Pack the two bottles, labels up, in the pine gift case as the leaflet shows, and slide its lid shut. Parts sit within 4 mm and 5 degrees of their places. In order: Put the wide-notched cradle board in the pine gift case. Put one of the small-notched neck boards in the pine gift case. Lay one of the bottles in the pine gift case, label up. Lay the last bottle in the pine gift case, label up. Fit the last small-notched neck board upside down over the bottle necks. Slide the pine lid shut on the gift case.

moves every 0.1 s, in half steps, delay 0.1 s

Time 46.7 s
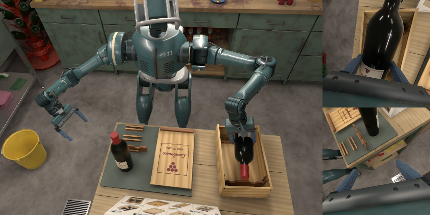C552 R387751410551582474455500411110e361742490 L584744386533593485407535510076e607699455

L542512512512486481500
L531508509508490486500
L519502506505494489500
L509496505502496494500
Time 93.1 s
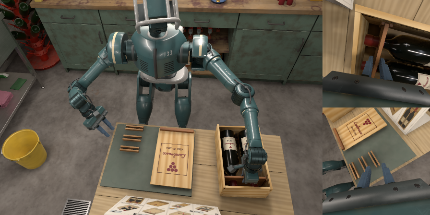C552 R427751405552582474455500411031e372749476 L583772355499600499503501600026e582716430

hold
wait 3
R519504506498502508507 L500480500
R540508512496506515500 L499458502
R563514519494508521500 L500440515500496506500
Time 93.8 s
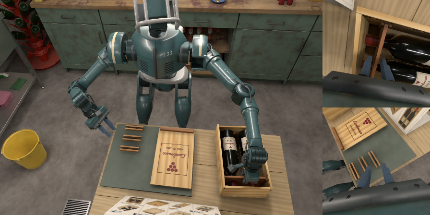C552 R431752407547584472453496412031e372749474 L583768356499600499503501600026e582714431

R580518525491510524500e538512463 L498436529500492515500
R592518529491508524500e548510451 L495454544497490524500
R595516530491502522500e543492444 L494474557497488530500
R597518531495496517500e546486443 L496486563499488533500
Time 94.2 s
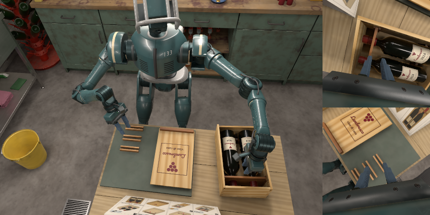C552 R447755411531588465450484415038e379751468 L582758363487599497497503600026e590712436

R601520534497488510500e547482445 L495488565498486535500
R600522535501480502500e548494456 L495490565498486535500e563506577
R600522535506472495500 L497488566498486535500
R604524535510468488500 L498488564498486535500
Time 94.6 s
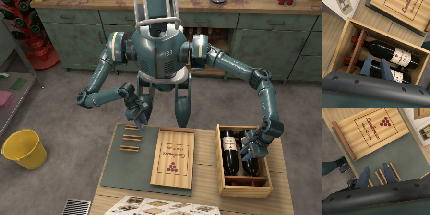C552 R471760419531590469463481409038e392749455 L581754378461592492485503599026e608714456

R603528534513470485500 L497490560499488533500
R601530534517472484500 L497492547500490527500
R595530532517474484500 L499494533501494519500
R574526526514480487500 L499498516
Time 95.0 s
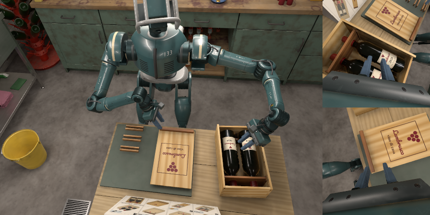C552 R490766425544589484480493402038e401753452 L581752387446583487478500597026e614714467

R549518518511488491500
R526508510506494493500
hold
hold
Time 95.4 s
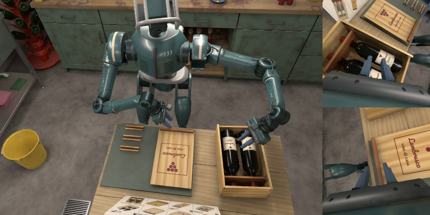C552 R500769428550586494488500401038e409757452 L581752389444582487478500597026e615714469

hold
hold
R507518496
R517536492
R525546493
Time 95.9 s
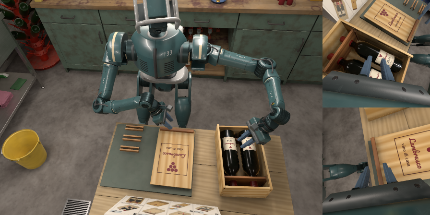C552 R501773427550587494487500401038e409758452 L581752389444582487478500597026e615714469

R526546495500502500500
R524542497
R518534497
R511520497
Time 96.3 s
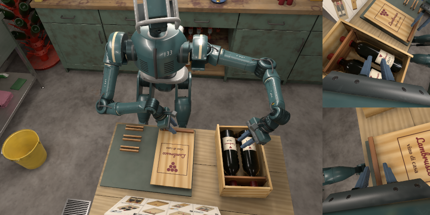C552 R506782426550587493487500401038e413761454 L581752389444582487478500597026e615714469

hold
hold
R499500502500500500462
hold
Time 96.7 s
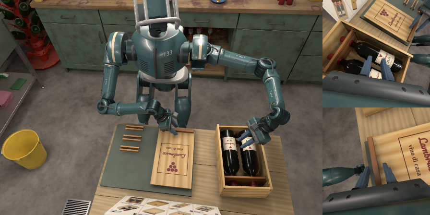C552 R507783426550587493487500401036e413761454 L581752389444582487478500597026e615714469

R500500500
hold
hold
hold
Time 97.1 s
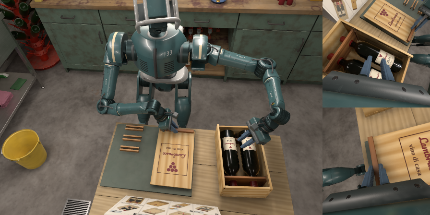C552 R507782426550587493487500401015e413761454 L581752389444582487478500597026e615714469

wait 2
R500484500e507498498
R500466500e509492490
R502450501e511484484
R503444503498502501500 L500498500
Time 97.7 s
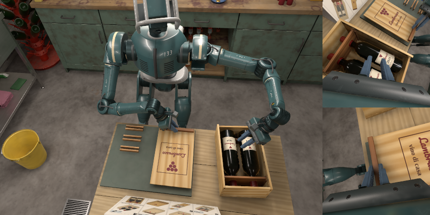C552 R507778426550587494486501401015e414760452 L581752389444582487478500597026e615714469

R508434509498508499500
R513428514498514499500 L500500500
R524426526498518501500
R537428536498522501500
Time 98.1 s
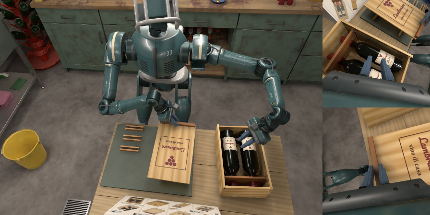C552 R509764429549587490479500402015e420754447 L581752389444582487478500597026e615713469

R551444548498526499500
R557462554498528499500e567462476
R560472557498528501500e562436466
R557478554498526501500e556418464
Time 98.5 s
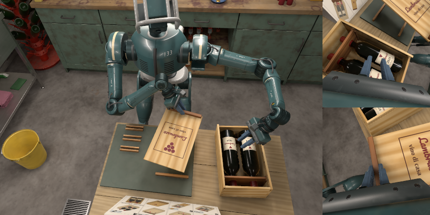C552 R518754438546587481462500407015e431749443 L581752389444582488478500597026e615714469

R546486543498522499500e547428476
R529492529498516499500e535450487
R514494515e519472493
Re507490498
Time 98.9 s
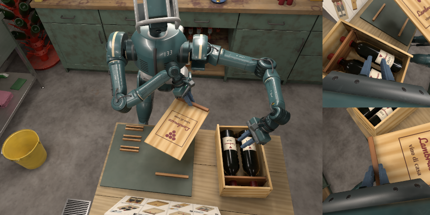C552 R528750447542586472447499415015e442734438 L581752389444582487478500597026e615714469

hold
hold
B499500501
B496503508
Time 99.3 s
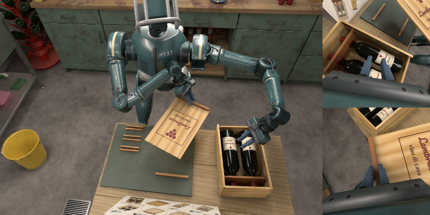C552 R529750447542586472447499415015e442734438 L581752389444582487478500597026e615714469

B490508521
B483515536
B476520550
R501500502498502501500 B470524560
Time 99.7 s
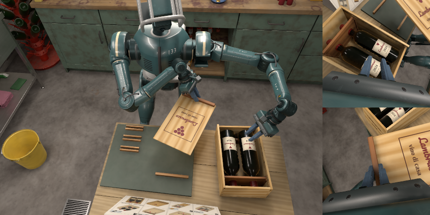C552 R538750455544586476453499412015e450734439 L595752401446582484470500595026e621714480

B466527567
R499498502498500501500 B464529573
B464528574
B464527573
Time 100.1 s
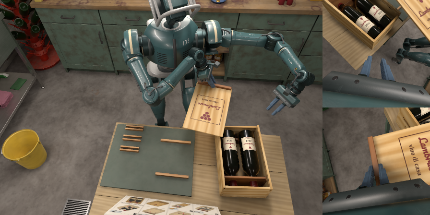C552 R565750484548587486474498403015e486734449 L633752444451582471449500586026e641713531

B467525566
B472523557
L499500498500500500500 B478519547
B485513533
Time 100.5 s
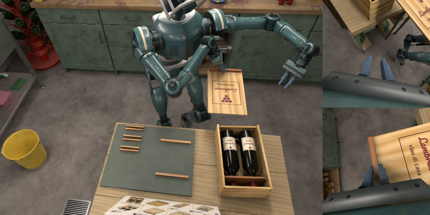C552 R581750510550587494492498400015e508734461 L654752483456582463435500576026e647713569

B491507518
hold
hold
hold
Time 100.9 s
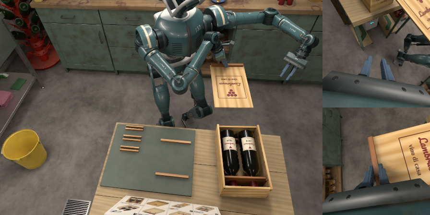C552 R583750515550587496495498400015e512734464 L657752489458582461432500574026e647714576

hold
hold
L500500500
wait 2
R503512488
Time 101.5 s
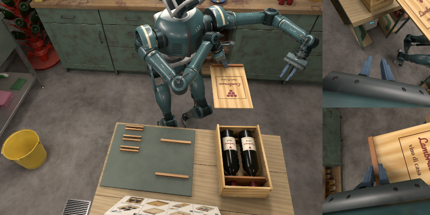C552 R583750515550587496495498400015e512734464 L657752489458582462432500574026e647714576

R509526476
R514542458
R517550451
R515544456
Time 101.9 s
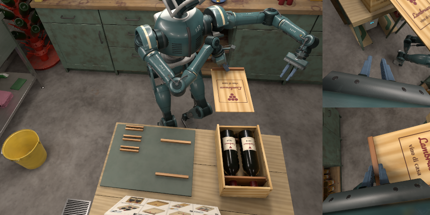C552 R585757509550587496495498400015e507737461 L657752489458582461432500574026e647714576

R511530470
R507514483498500499500
R502504494
hold
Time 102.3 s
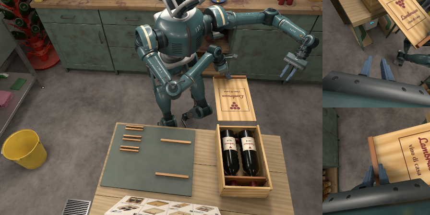C552 R587763503550587496495498400015e504739460 L657752489458582462432500574026e647714576

hold
R498498491
R499498481
R500498477499502498500
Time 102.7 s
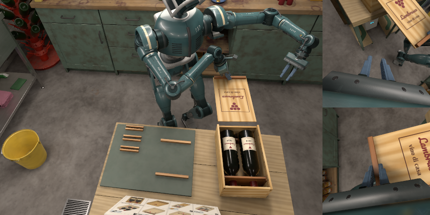C552 R587763501550587496495498400015e503739460 L657752489458582462432500574026e647714576

R502498480
R500498485
R500500494
hold
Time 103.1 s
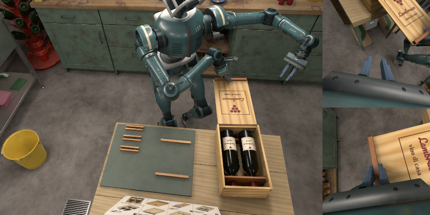C552 R587762498551586496494499400015e501739459 L657752489458582462432500574026e647714576

hold
R501498496
R501500490
R502500486
R500500487
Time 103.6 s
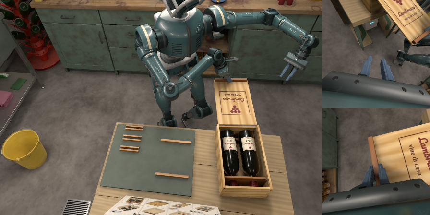C552 R587763497551586496494498400015e501739458 L657752489458582462432500574026e647714576

hold
R499498498
hold
hold
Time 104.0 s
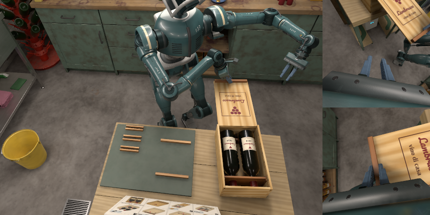C552 R587763496551586496494498400015e500739458 L657752489458582462432500574026e647714576

R501500484500500500500
R499498466
R499498448
R498498435
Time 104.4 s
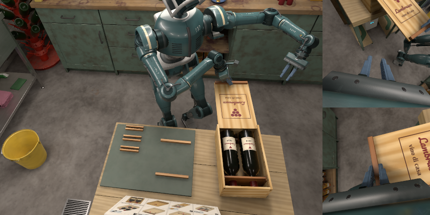C552 R587763491551586497494499400015e498739457 L657752489458582462432500574026e647714576

R498500422
R497500416
R496498413
R496498415
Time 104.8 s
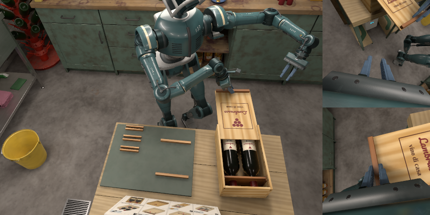C552 R586763472551586497495499400015e489737452 L657752489458582461432500574026e647714576

R498500414
R498500414
R498498414
R496498413
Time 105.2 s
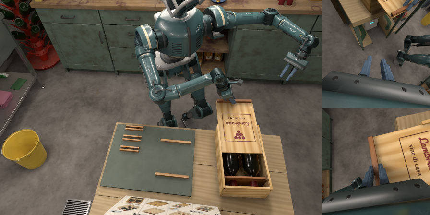C552 R585763456551586497495499400015e486735451 L657752489458582461432500574026e647714576

R497500412496502499500
R498500414
R498498414
R497498416
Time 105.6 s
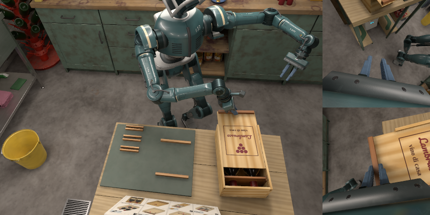C552 R584763436551586496494499400015e484732449 L657752489458582461432500574026e647714576

R499498427
R500498437
R499498454
R501500469
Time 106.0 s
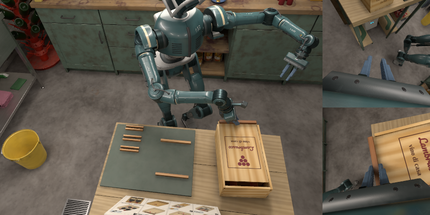C552 R583762423551586497494499400015e485730449 L657752489458582462432500574026e647714576

R500500477
R502498480
R501500488
hold
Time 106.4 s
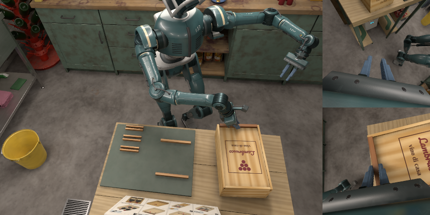C552 R583763419550586497494499400015e487729449 L657752489458582461432500574026e647714576

hold
hold
R501500496500500500521
hold
hold
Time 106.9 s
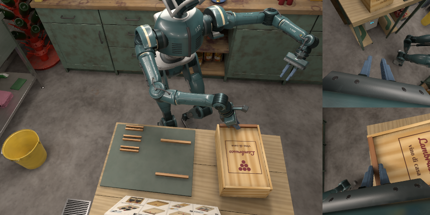C552 R583762418551586497495499400021e487729449 L657752489458582461432500574026e647714576

hold
hold
hold
R496494501
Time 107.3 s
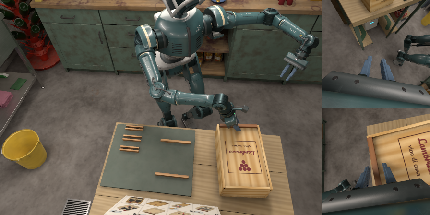C552 R583762418551586497495499400036e487729449 L657752489458582462432500574026e647714576

R489480501
R481464501
R474454503
R470442502
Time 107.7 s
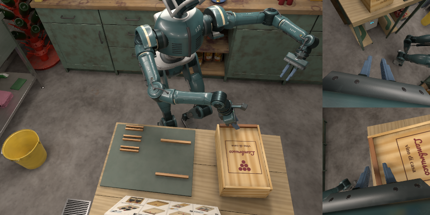C552 R580756419551586496494499400036e484726447 L657752489458582461432500574026e647714576

R470432502e479480492
R470424502
R472426502500500500500
R477436502
